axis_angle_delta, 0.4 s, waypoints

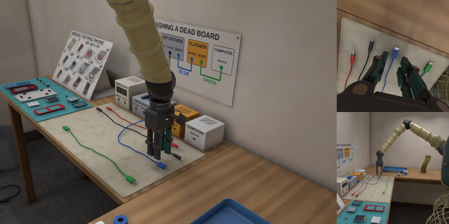R 736 -450 862, 1 0 -100, -99 12 -1, 34. Camera 74 -952 1371, 74 53 -41, 59 -80 4

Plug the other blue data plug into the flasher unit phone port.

position: -0.1 0.5 -4.3; gripper: 2.7
